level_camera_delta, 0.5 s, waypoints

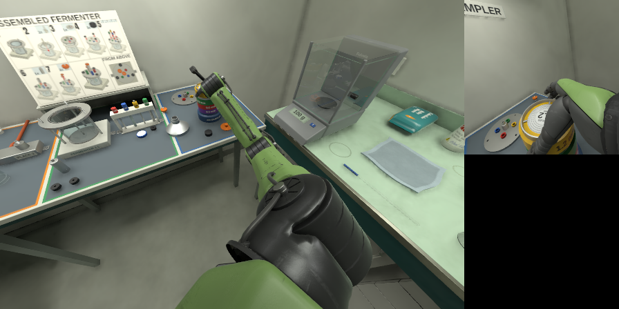R -126 357 732, -57 63 53, 56 -17 81, 96, tips 10 -15 121, 21 116 118, 3 105 123, -14 102 120. Base. Camera 517, 0 75 66, 100 0 0

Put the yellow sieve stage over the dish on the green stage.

R500513500500499500500t496508501i500499500m500492500r502487501 B500500500
